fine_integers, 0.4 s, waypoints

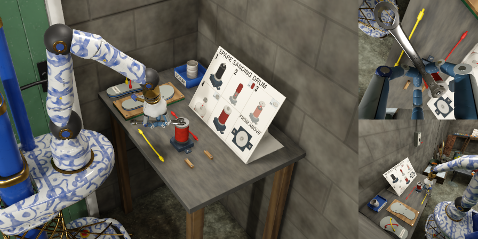R 393 -77 117, 18 10 -98, 98 -4 18, 9, tips 0 -8 132, 21 11 133, -6 2 133. Base. Camera -240 -1244 1248, 41 65 -64, 85 -53 0
39253,-7667,11739,22069,21362,3187,933,0,-825,13228,2119,1101,13320,-562,170,13302,0,0,0

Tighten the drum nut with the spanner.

42148,-4094,11720,26133,15295,2930,0,0,-292,12897,1217,702,12826,362,-160,12637,-5,-2,-2
